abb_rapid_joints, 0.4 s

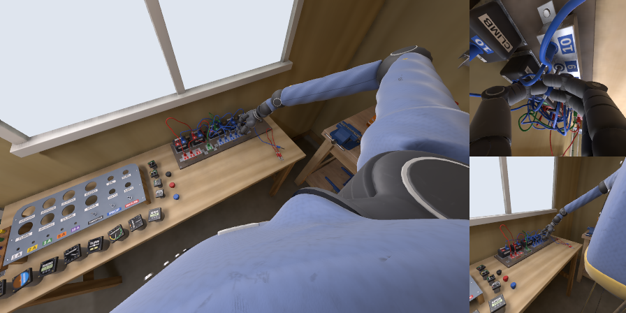R joints 81 61 -118 98 -19 2 -41, 799 -357 79, 40 46 -79, -90 35 -25, 0, tips 0 -12 158, 15 1 157, -15 14 161. Torso joints 919. Base. Head -24 57. Camera 121 -37 871, 50 -22 -84, -40 -92 0
MoveAbsJ [81.5,61.4,-118.0,97.7,-18.8,1.6,-41.1], vmax, fine, tool0;
g_MoveTo 0.0;
Set_thumb [0.0,-11.7,158.5];
Set_index [15.2,1.3,156.8];
Set_middle [-15.2,14.1,160.8];
Set_torso [918.9];
Set_base [0.0,0.0,0.0];
Set_head [-23.5,56.6];

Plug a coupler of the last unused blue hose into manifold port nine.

MoveAbsJ [81.4,61.8,-118.0,97.7,-18.7,1.8,-41.4], vmax, fine, tool0;
Set_thumb [0.0,-3.2,153.3];
Set_index [15.2,-0.2,155.8];
Set_middle [-15.2,3.0,155.6];
Set_base [-0.1,0.0,0.0];
Set_head [-23.4,56.6];
